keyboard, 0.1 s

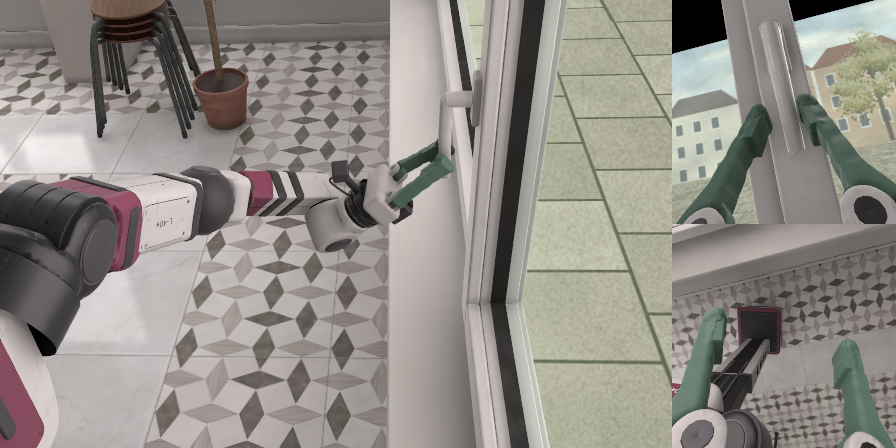R -230 353 -31, 29 96 -3, -51 13 -85, 100. L 113 566 830, 75 -65 -11, -13 1 -99, 26. Camera 1741, -3 63 78, 100 5 0

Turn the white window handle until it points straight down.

R> a2 s1 L> d1 r1 s3 z37
